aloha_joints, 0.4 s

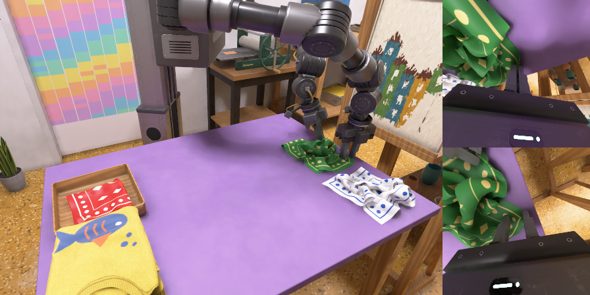R joints 86 9 -131 60 -48 19 -143, 613 -171 814, -2 7 -100, 92 39 0, 28. L joints 74 -8 -109 76 -58 -35 152, 537 -83 821, 43 -13 -89, 29 96 0, 2. Torso joints 789. Base. Camera 313 -1035 1335, -14 84 -52, 99 16 0
[1.297, -0.140, -1.900, 1.322, -1.010, -0.619, 2.661, 0.02, 1.504, 0.154, -2.289, 1.055, -0.836, 0.330, -2.501, 0.25, 0.789, 0.000, 0.000, 0.000]

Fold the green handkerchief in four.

[1.297, -0.142, -1.901, 1.318, -1.009, -0.617, 2.658, 0.00, 1.498, 0.156, -2.291, 1.058, -0.833, 0.323, -2.500, 0.19, 0.789, 0.000, 0.000, 0.000]
